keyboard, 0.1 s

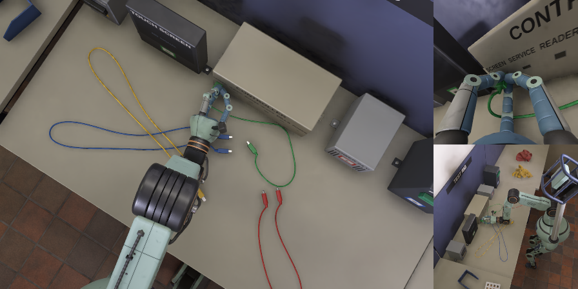R 14 1133 276, 35 9 93, 43 87 -24, 2, tips 0 -10 144, 3 3 142, -8 10 145. Base. Camera 1184, 0 99 11, 100 0 0

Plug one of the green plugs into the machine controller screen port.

> e1 z43 thumb 0 1 -1 index -1 -1 -2 middle 1 -1 -2
